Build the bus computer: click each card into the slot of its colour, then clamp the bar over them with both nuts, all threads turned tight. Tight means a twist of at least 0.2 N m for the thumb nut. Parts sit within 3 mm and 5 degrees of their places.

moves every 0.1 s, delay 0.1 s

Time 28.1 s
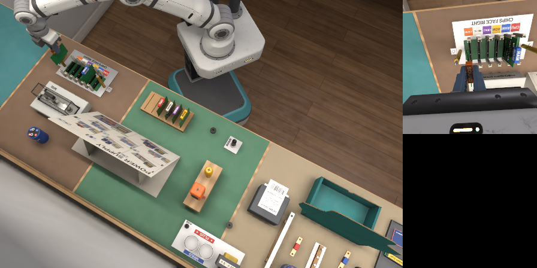C572 R351781430500600500587500451010e441710446

hold
hold
hold
R500509499
R500519499
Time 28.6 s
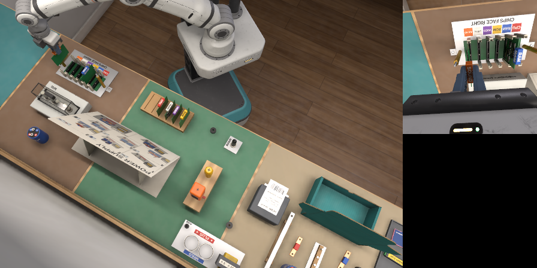C572 R351782430500600500587500451010e441710446

R500528499
R500528499
R500528500
R500530500
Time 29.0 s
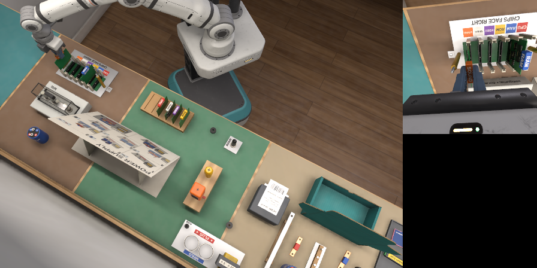C572 R351790430500600500587500451010e440712445

R500534500
R500531500
R500524500
R500522500500500499500
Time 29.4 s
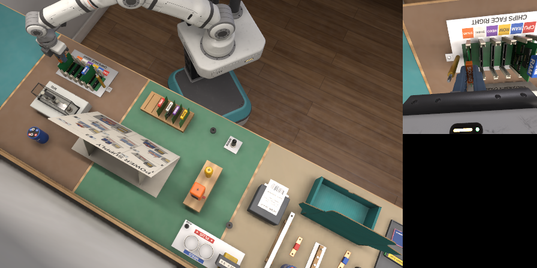C572 R351797430499600500587501452010e439713445

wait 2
R500524500
R500527500
R498502499500500500500
hold
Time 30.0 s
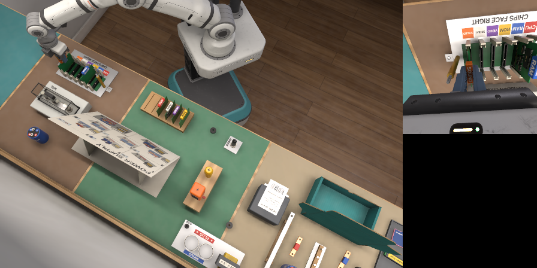C572 R351798430499600500587501452010e438714445

hold
R498502499
hold
hold
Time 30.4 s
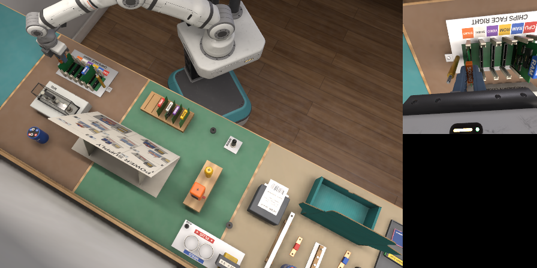C572 R351798430500600500588500452010e439713445

hold
R498502499500500501510
hold
hold
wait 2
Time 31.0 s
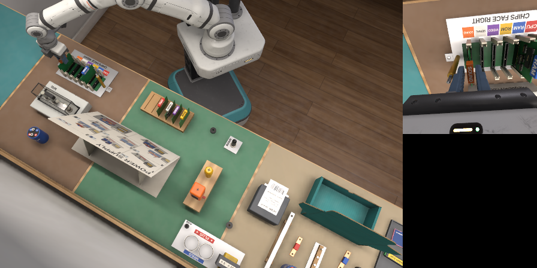C572 R350798430499600500588500452020e439714445

R500499500500500500500
hold
hold
hold
R500489500
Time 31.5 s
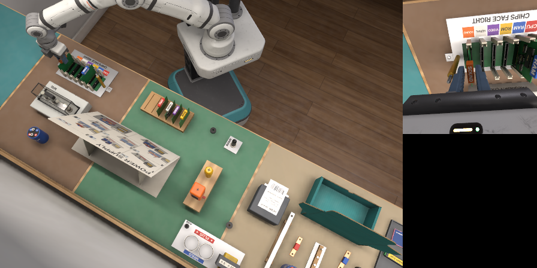C572 R350798430499600500588500452020e439714445

R501477500
R508464497
R518460492500498500500
R535466483500490500500
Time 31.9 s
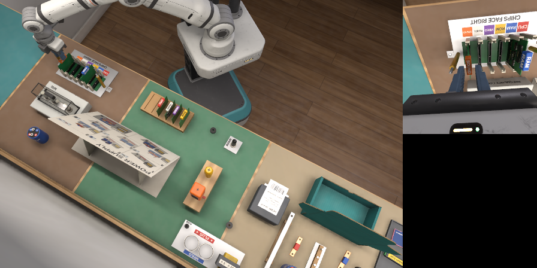C572 R352788429499600500588500452020e441711445

R549478477500479500500
R555491474501465500500
R553497475501454500500
R551500476500449500500
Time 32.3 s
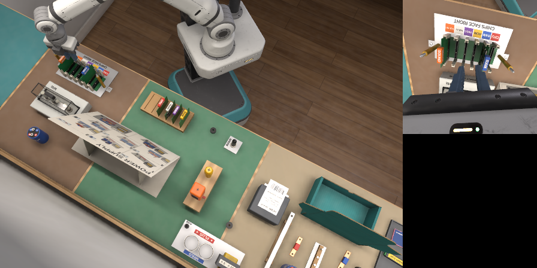C572 R371780420499600500599501485020e455696443

R551500476500448500500
R551500476500448500500
R550500476501448500500
R549500477501448499500
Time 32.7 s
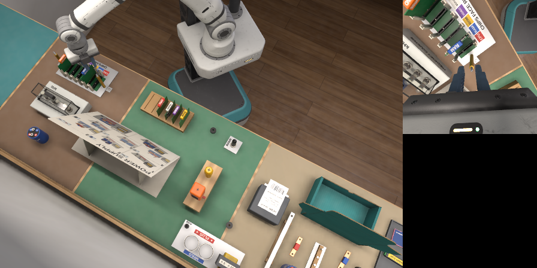C572 R391781411499600499584501554020e470687442

R550500477500448500500
R550500477500448500500
R550500476500448500500
R550500476501447499500
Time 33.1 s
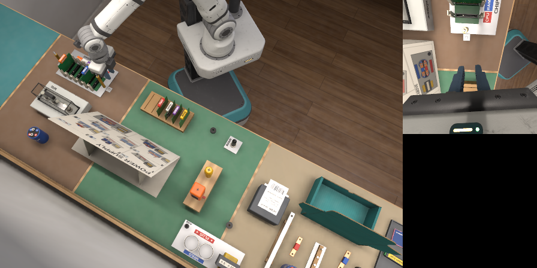C572 R411781401499600499528501596020e483681441

R550500476500448499500
R550499477500448500500
R550499477500448500500
R552500476500449500500
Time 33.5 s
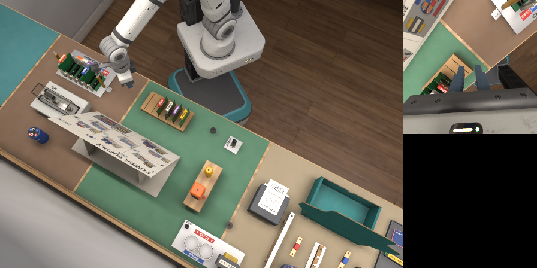C572 R431780392500600500457500590020e494677442

R554502474500453500500
R553507475500466500500
R549513477500480499500
R533519484500491499500
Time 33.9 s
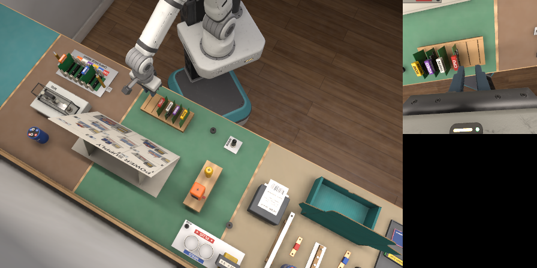C572 R452782382499600500415499553020e503675442

R517521492
R505516498
hold
hold
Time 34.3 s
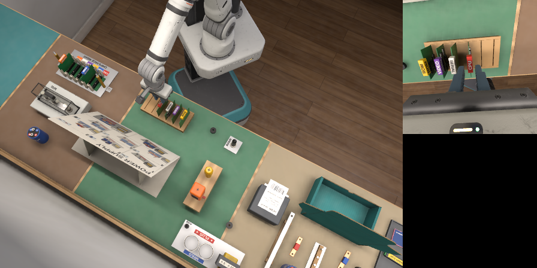C572 R459789379500600500412500548020e503676439

hold
hold
R500510500
R500520500
R500526501500501500500
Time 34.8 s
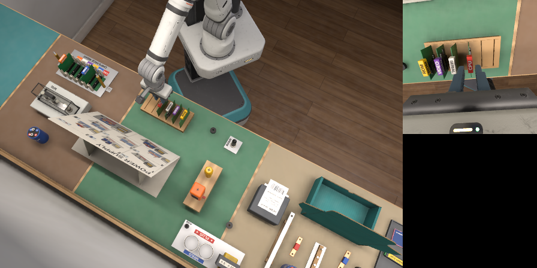C572 R459790379500600500413500549020e503676439

R500524501
R501515501
hold
hold
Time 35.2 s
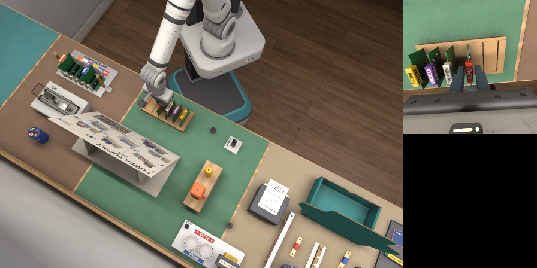C572 R459799380500600500413500549020e500677434

R500500500500500500479
hold
hold
hold
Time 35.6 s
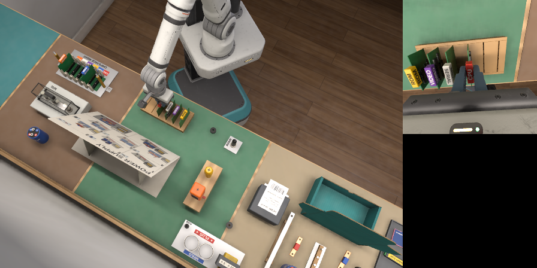C572 R459799379500600500413500549012e499677434

hold
hold
R500489500
R500475500
R500458500
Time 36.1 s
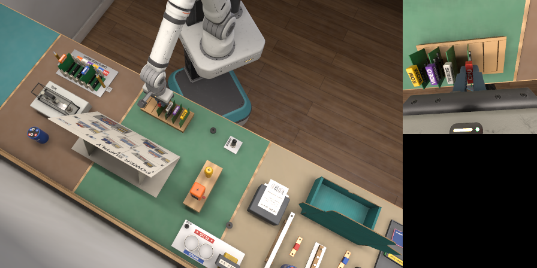C572 R459797379500600500413500549010e500677435

R500447501
R499443501
R495447503
R482460508
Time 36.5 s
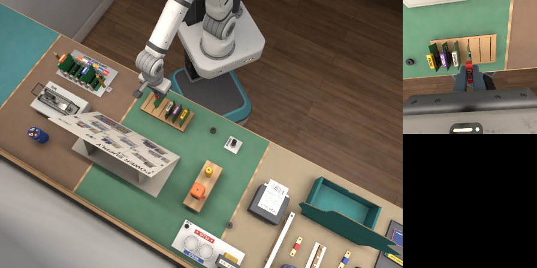C572 R458776380500600500413500550010e507674444

R465473514
R449486521
R439494526500499500500
R435499528
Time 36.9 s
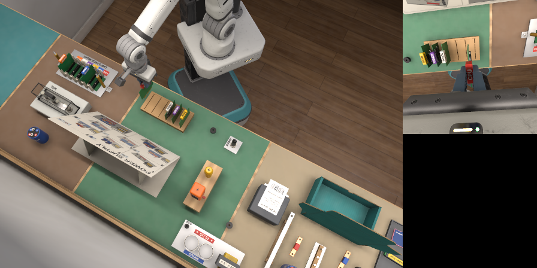C572 R444766386501600500413501550010e506674447

R433500529500500501500
R433501529
R434501529
R434501528
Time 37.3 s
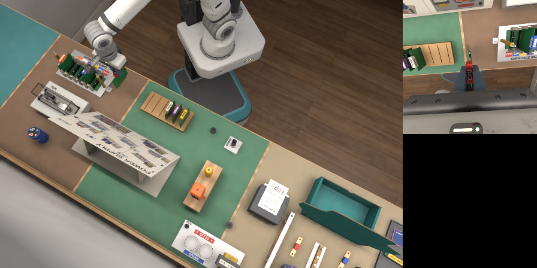C572 R418766397501600499413501549010e494677444

R434502528
R437506527
R443512524
R459522517
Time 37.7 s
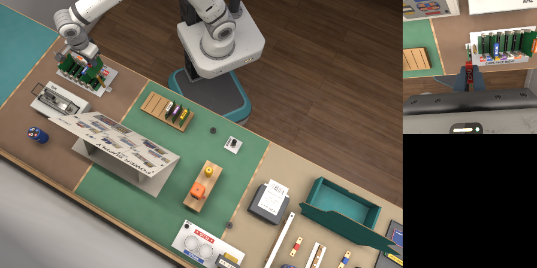C572 R392767408501600500413501549010e477683442

R476532510
R491534503
R498530501
R500518499
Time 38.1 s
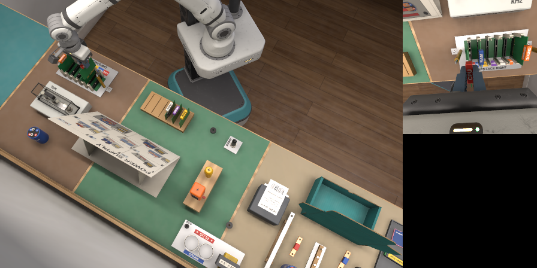C572 R383779412501600500413501549010e466689441

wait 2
R500499500
hold
R500502501
R501507502500499501500
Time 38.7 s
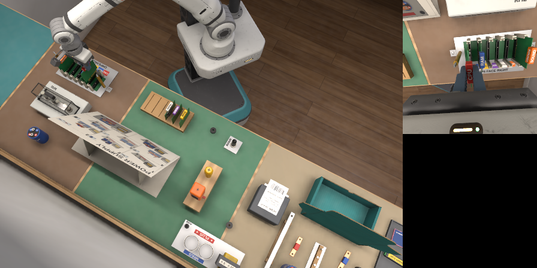C572 R383782412501600500413501549010e465690441

R501514502
R501519501
R501523500
R500525500
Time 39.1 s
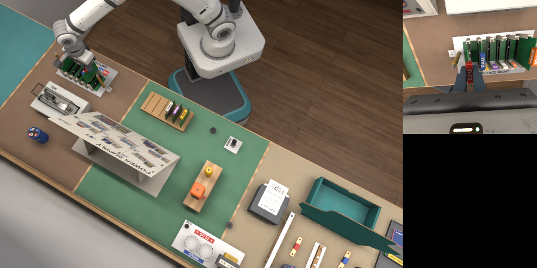C572 R384787412500600500412500548010e464690440

R501525500
R500525501
R500524501
R500523501
